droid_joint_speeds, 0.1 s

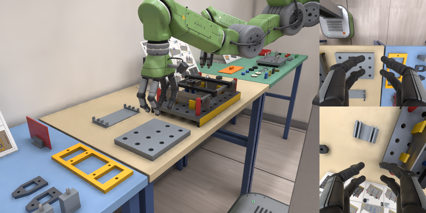R joints -8 -9 59 59 126 140 25, 503 -136 1002, 0 1 -100, -32 95 1, 37, tips 19 -26 147, 18 27 146, -18 26 147, -18 -26 147. L joints 66 -10 68 56 63 -152 -94, 253 586 1049, 0 0 -100, 1 100 0, 36, tips 18 26 146, 18 -26 146, -18 -26 146, -18 26 146. Torso joints 847. Base. Camera -172 1105 1322, 58 -72 -38, -78 -63 -1

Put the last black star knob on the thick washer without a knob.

[0.53, 0.04, 0.12, -0.32, 0.15, -0.21, -1.43, 0.71, 0.000, 0.000, 0.000, 0.000, 0.000, 0.000, 0.000, 0.000, 0.000, 0.000, 0.000, 0.000, 0.00, 0.00, 0.00, 0.00, 0.00, 0.00, 0.00, 0.71, 0.000, 0.000, 0.000, 0.000, 0.000, 0.000, 0.000, 0.000, 0.000, 0.000, 0.000, 0.000, 0.000, 0.000, 0.000, 0.00]
